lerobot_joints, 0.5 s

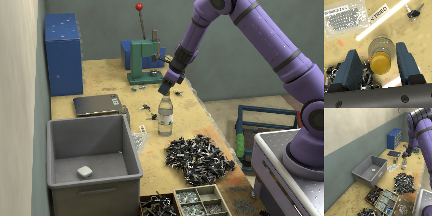R joints 41 45 -26 105 77 31 82, 595 -639 226, 38 -22 -90, -46 -89 2, 51. Camera 1005 962 1060, -21 -85 -49, -97 23 3
{"j1.pos": 41.5, "j2.pos": 44.9, "j3.pos": -26.5, "j4.pos": 105.1, "j5.pos": 76.8, "j6.pos": 30.7, "j7.pos": 82.2, "grip.pos": 54}

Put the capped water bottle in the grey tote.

{"j1.pos": 51.1, "j2.pos": 43.3, "j3.pos": -14.6, "j4.pos": 110.2, "j5.pos": 108.6, "j6.pos": 27.2, "j7.pos": 51.5, "grip.pos": 54}
